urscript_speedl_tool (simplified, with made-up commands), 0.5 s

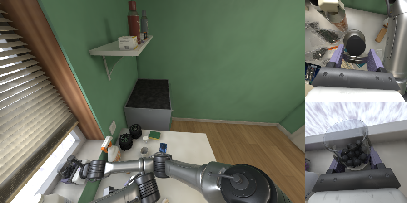R -429 622 200, -93 36 2, 3 0 100, 60. L -106 568 100, -50 86 5, 11 1 99, 61. Base. Camera 809, 0 60 80, 100 0 0

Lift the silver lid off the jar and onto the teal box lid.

right: speedl(in_tool([0.000, 0.000, 0.000, 0.00, 0.00, 0.00]), a=5)
right: rq_move(120)
left: speedl(in_tool([0.008, 0.001, -0.008, -0.03, 0.01, 0.00]), a=5)
left: rq_move(113)
set_base([0.000, 0.000, 0.000])
